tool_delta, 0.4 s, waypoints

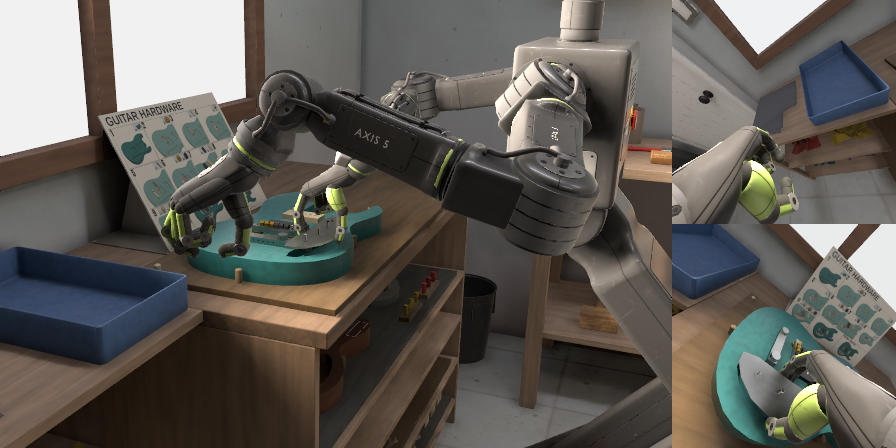R -21 417 1311, -1 100 1, -88 -1 47, 54, tips 15 12 125, 24 82 125, 7 81 125, -10 42 59, -22 40 54. L -150 311 861, 0 100 0, 100 0 -2, 11, tips 17 -28 106, 17 -65 108, 7 -44 74, -10 -40 66, -21 -39 59. Base. Camera 496, 0 29 96, 100 -1 0

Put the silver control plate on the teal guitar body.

R499500501502504500485t501506500i500497500m500499500r500500501l500500500 L500500500t500500500i500500500m500500500l499500500 B500500500
